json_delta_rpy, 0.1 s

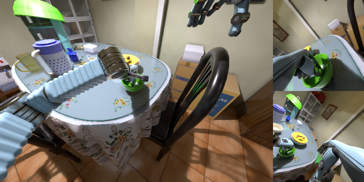R 502 -249 305, 0 0 -100, 100 0 0, 108, tips 16 23 126, 25 155 127, 7 155 127, -11 156 122, -28 156 103. L 645 -71 35, 0 0 -100, -93 37 0, 0, tips 19 -71 127, 16 -106 127, 5 -62 79, -10 -64 57, -22 -63 51. Camera 257 -15 334, 73 -13 -67, -18 -98 0

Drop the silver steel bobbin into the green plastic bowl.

{"left": {"grip": 0.04, "thumb": {"thumb_x": -0.5, "thumb_y": 1.5, "thumb_z": -3.2}, "index": {"index_x": 0.0, "index_y": -3.1, "index_z": -0.1}, "middle": {"middle_x": 0.6, "middle_y": -1.8, "middle_z": 1.5}, "ring": {"ring_x": 0.2, "ring_y": 1.4, "ring_z": 6.2}, "little": {"little_x": 0.4, "little_y": 1.0, "little_z": 5.2}}}
